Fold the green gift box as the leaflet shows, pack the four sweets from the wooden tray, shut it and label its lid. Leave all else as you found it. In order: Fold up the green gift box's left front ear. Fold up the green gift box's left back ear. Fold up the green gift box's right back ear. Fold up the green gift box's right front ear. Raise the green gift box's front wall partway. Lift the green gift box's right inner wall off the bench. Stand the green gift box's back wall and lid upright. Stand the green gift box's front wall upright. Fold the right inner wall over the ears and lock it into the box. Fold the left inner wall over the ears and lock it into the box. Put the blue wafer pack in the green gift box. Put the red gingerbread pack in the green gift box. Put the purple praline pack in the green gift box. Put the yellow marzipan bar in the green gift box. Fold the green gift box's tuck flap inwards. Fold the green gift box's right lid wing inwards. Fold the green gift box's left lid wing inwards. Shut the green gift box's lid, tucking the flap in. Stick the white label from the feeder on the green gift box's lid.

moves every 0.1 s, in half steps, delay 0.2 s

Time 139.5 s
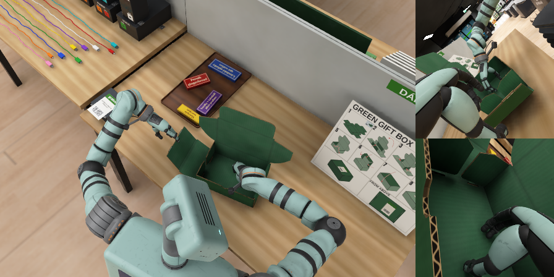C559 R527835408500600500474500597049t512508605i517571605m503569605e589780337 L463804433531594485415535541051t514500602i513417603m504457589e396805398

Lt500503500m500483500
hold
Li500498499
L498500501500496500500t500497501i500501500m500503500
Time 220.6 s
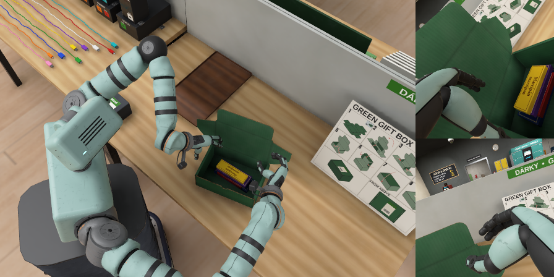C559 R544763389463537585589487544036t513515604i517563605m504564605e494761285 L499799417520597509412522458081t512510603i518412605m503410605e455723465

R496496501
hold
B500496504
B500488510
B501479518
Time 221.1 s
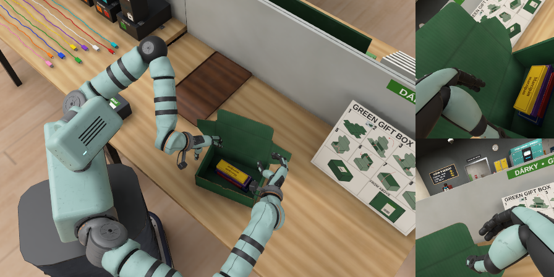C559 R544763389464537585589487544036t513515604i517563605m504564605e494761285 L499799417520597509412522458081t512510603i518412605m503410605e455723465

B501470525
B502462531
B502455538
B503450543
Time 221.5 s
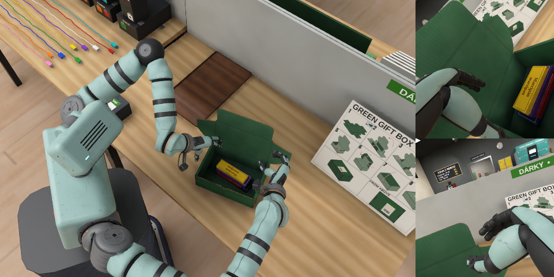C559 R546763390459538583586487548036t513515604i517563605m504564605e501761282 L499799415520597510415522453081t512510603i518412605m503410605e453723461

B503444548
B504439552
B504435555
B505433557
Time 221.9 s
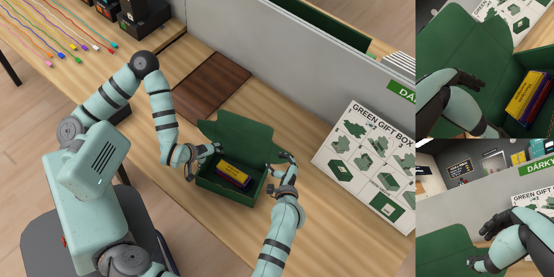C559 R551763389449538577580487559036t513515604i517563605m504564605e520761277 L501799408518597513421522442081t512510603i518412605m503410605e449723448

B505432558
B505432558
B505432558
B505434557
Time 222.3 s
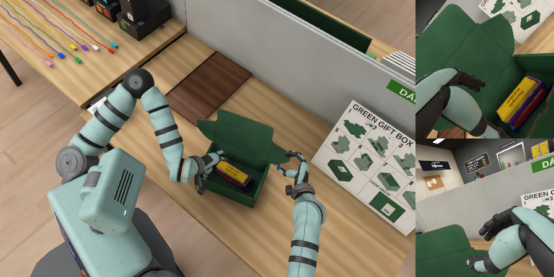C559 R558763389436537567568486572036t513515604i517563605m504564605e547761274 L506799399516597516432522430081t512510603i518412605m503410605e447723430

B504437554
B503441550
B503446546
B503452541
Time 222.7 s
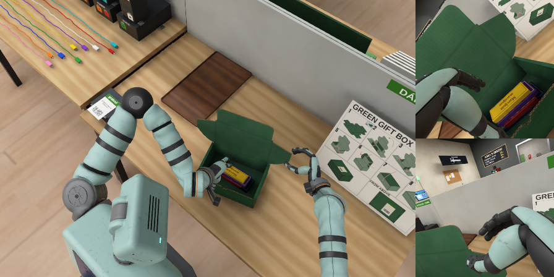C559 R564764391425537555554487583036t513515604i517563605m504564605e573761276 L511799392513597518446522419081t512510603i518412605m503410605e448723412

B502459535
B502466529
B501474522
B500483515
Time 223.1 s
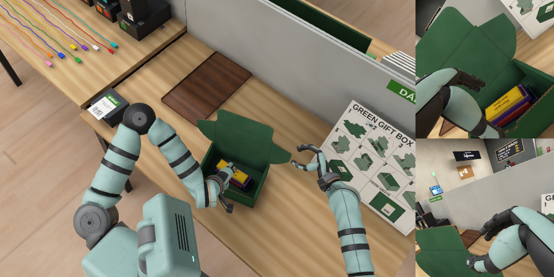C559 R569764393419537545543487589036t513515604i517563605m504564605e592761280 L516799387510597520457522413081t512510603i518412605m503410605e450723399

B500492507
hold
hold
hold
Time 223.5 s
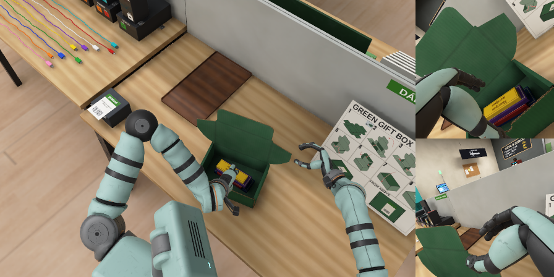C559 R570763394417537541539486591036t513515604i517563605m504564605e599761282 L518799386509597520461522411081t512510603i518412605m503410605e452723394

hold
hold
R497496497e498518507
R494496500e498540513
